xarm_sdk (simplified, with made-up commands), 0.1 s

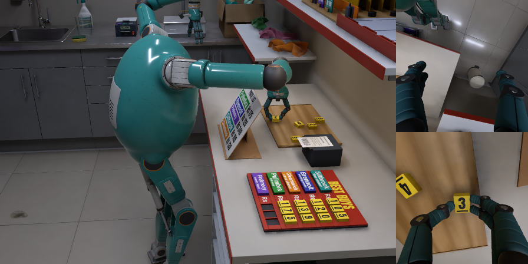R 466 -181 36, 0 1 -100, -90 44 0, 25, tips 0 -21 145, 12 21 147, -12 21 146. L 268 365 272, -1 0 -100, -3 100 0, 126, tips 0 75 145, 12 -74 147, -12 -74 147. Base. Camera -396 -1658 822, 28 84 -46, 95 -32 -1
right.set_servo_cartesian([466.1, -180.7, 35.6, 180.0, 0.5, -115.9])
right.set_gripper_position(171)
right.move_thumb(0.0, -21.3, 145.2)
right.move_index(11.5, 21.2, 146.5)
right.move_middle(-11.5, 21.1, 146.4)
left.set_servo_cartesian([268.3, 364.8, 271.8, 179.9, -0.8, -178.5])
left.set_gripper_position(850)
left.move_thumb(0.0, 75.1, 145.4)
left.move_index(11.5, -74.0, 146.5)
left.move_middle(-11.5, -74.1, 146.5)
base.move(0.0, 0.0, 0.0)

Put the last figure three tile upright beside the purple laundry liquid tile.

right.set_servo_cartesian([464.5, -193.4, 57.6, 180.0, 0.5, -113.4])
right.set_gripper_position(70)
right.move_thumb(0.0, -13.2, 142.8)
right.move_index(11.5, 14.2, 144.6)
right.move_middle(-11.5, 14.1, 144.5)
left.set_servo_cartesian([268.2, 364.9, 272.0, 179.9, -0.7, -178.4])
base.move(-0.2, -0.2, 0.0)
